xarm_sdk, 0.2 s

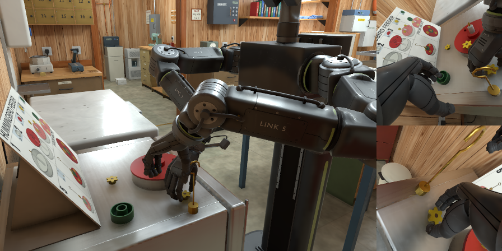R 465 93 18, 0 0 -100, 91 42 0, 38, tips 13 14 104, 17 64 105, 3 64 105, -11 65 102, -23 66 91. L 544 174 140, -1 0 -100, -50 87 0, 56, tips 13 -5 104, 17 -74 106, 3 -74 106, -10 -74 102, -23 -76 91. Base. Camera 757 639 443, -45 -82 -35, -88 48 1
right.set_servo_cartesian([464.7, 93.1, 17.8, -179.9, 0.0, 114.9])
right.set_gripper_position(398)
right.move_thumb(13.0, 13.9, 104.2)
right.move_index(17.4, 64.4, 105.1)
right.move_middle(3.2, 64.2, 105.2)
right.move_ring(-10.8, 65.4, 102.4)
right.move_little(-22.8, 65.7, 91.3)
left.set_servo_cartesian([543.7, 174.3, 140.4, 179.8, -0.7, -149.9])
left.set_gripper_position(595)
left.move_thumb(12.6, -5.1, 104.3)
left.move_index(17.4, -74.1, 105.7)
left.move_middle(3.0, -74.1, 105.5)
left.move_ring(-10.5, -74.5, 102.3)
left.move_little(-23.3, -76.1, 91.3)
base.move(0.0, 0.0, 0.0)

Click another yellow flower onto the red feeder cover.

right.set_servo_cartesian([464.4, 93.2, 16.9, -179.9, 0.0, 115.0])
right.set_gripper_position(231)
right.move_thumb(12.9, 21.1, 104.1)
right.move_index(17.3, 58.4, 105.1)
right.move_middle(3.2, 58.2, 105.2)
right.move_ring(-10.8, 56.9, 102.4)
right.move_little(-22.8, 61.2, 91.3)
left.set_servo_cartesian([588.9, 128.2, 104.7, 180.1, -0.1, -149.8])
left.set_gripper_position(688)
left.move_thumb(12.6, -0.4, 104.3)
left.move_index(17.4, -77.7, 105.7)
left.move_middle(3.0, -77.8, 105.5)
left.move_ring(-10.5, -78.1, 102.3)
left.move_little(-23.3, -79.1, 90.0)
base.move(-0.1, 0.0, 0.0)
